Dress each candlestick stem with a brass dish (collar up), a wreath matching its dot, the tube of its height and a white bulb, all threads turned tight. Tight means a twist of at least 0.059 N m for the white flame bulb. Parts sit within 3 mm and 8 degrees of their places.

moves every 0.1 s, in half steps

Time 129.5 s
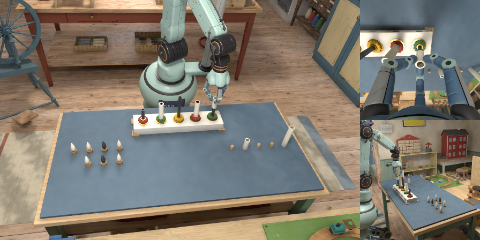C544 R550692481503600499594497465016t500485646i514508646m486508645e503587542

hold
hold
R500514500
R500530498500500502500
R502542498
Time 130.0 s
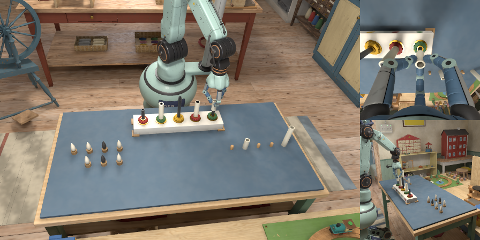C544 R550695481502600499594498465016t500485646i514508646m486508645e504587541

R502544500502500502500
R500534500
R500522500t500508497i491494496m509495496
R500510500498498500500t500503499i497498499m503498499
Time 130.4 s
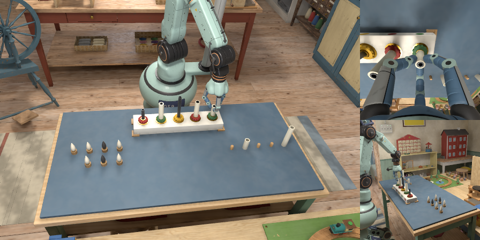C544 R550703481501600500594499465016t500485646i514508646m486508646e507588536

R500502500498496500500t500499500i501500500m499500500
R500500500t500497500i503501500m497501500
Rt500495500i504502500m496502500
Rt500489500i509505500m491505500
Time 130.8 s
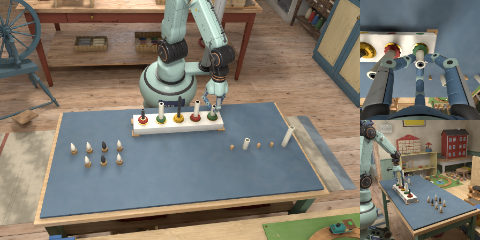C544 R550703480501600499594499466024t500480647i518510646m483510646e507588536

Rt500491500i506504500m493504500
Rt500495500
R500496500m498501501
R500476500
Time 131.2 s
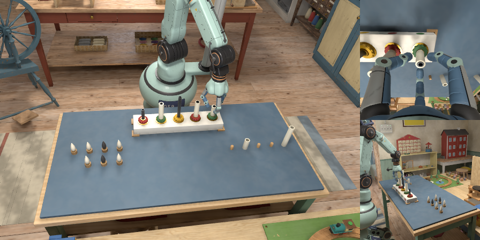C544 R550702480501600499594499466038t500473647i523513646m476514646e507588536

R506458500
R528450491
R555450480
R581460471
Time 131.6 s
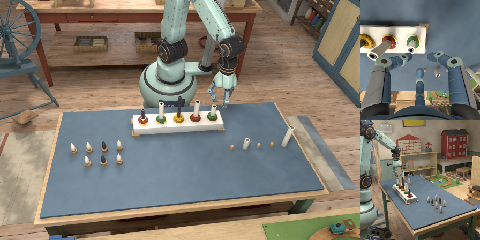C544 R557692478501600499594498466038t500473647i523513646m476514647e507588537

R597472466502500502500
R607480462
R607486462500502498500
R607490464500502498500
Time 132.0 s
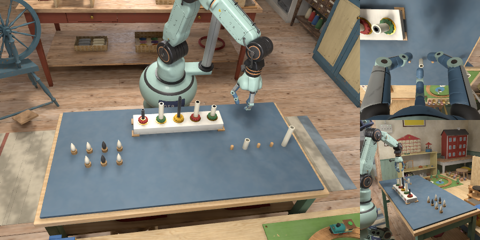C544 R582687469500600500594500466038t500473647i523513646m476514647e520593526

R607492462
R607496462
R607500462
R607502462
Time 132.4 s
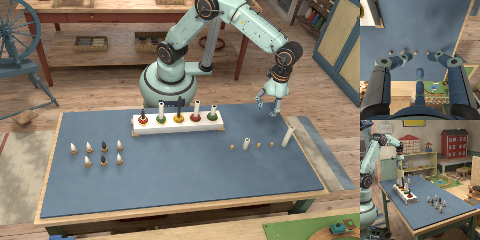C544 R606686461500600500594500466038t500473647i523513646m476514647e537603515

R609506462
R605514464
R593522466498502500500
R565530475
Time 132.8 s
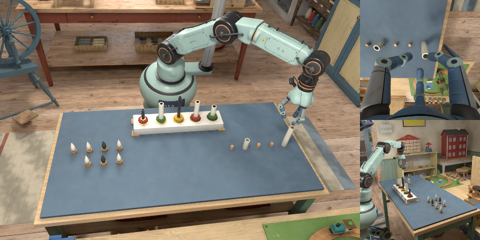C544 R627690454499600500594501465038t500473647i523513646m476514647e556623507

R535530487
R512516494
R502504498500500498500
hold
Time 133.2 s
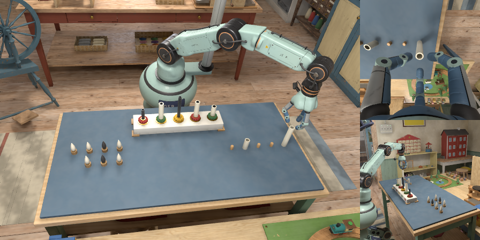C544 R630693452500600500594500465038t500473647i523513646m476514647e561629505

hold
R500514498
R500528498
R500534498
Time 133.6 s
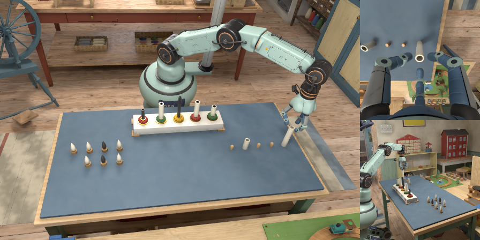C544 R630697452500600500594500465038t500473647i523513646m476514647e560629505

R500530500t500506500i495497500m506497500
R500524500t500512500i490494500m511494500
R500516500t500509500i493496500m508495500
R500510500t500504498i495497498m506496497
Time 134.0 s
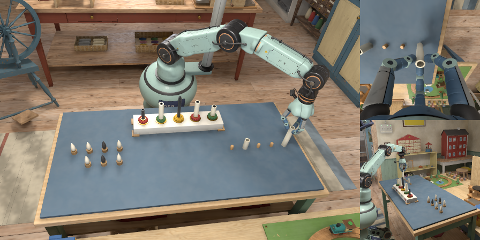C544 R630702452500600500594500465020t500483647i516509647m484509647e561630504

Rt500501500i499500500m504498499
Rt500505498i495497498m506497497
Rt500509497i490495496m510495496
Ri490494495
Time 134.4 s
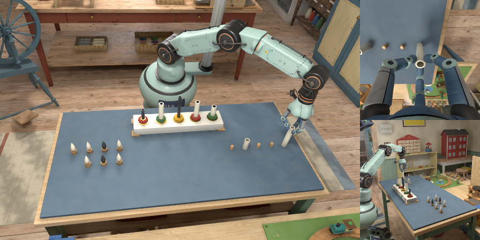C544 R630702452500600500594500465017t500484646i515509646m485508646e561630504

hold
R500498500m510495495
R500486500i490494495m510494495
R498470500
